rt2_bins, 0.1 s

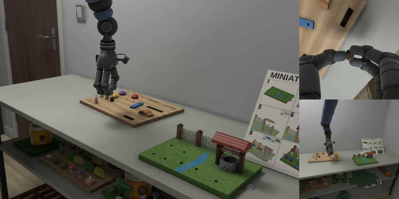R 416 -677 113, 1 1 -100, -99 -15 -1, 5, tips 0 -16 158, 15 11 160, -15 11 160. Base. Camera -589 -1388 475, 85 44 -30, 47 -88 2

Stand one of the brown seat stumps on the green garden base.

0 118 111 128 128 128 127 255 128 129 128 128 128 128 128 128 128 128 128 128
